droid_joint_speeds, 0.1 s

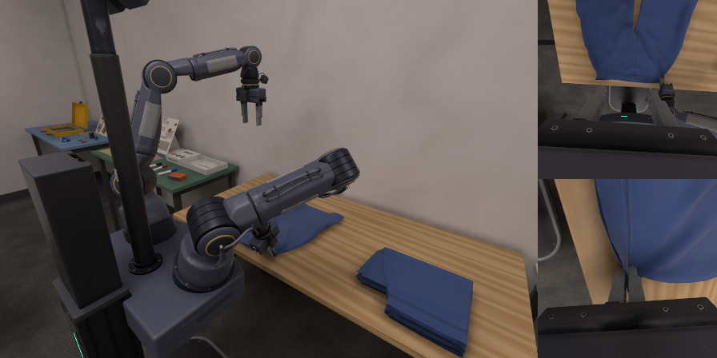R joints 23 62 33 136 48 -60 29, 369 -129 822, 41 1 -91, 91 2 41, 3. L joints -48 32 -29 57 -5 100 21, 478 68 1272, 5 1 -100, 0 -100 -1, 60. Torso joints 562. Base. Camera -267 -642 1458, 71 59 -38, 64 -76 2

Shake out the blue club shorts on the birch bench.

[-0.22, 0.13, 0.03, -0.01, 0.04, -0.11, 0.05, 1.00, 0.00, 0.00, 0.00, 0.01, 0.00, 0.00, 0.00, 0.45, 0.000, 0.029, -0.022, -0.13]
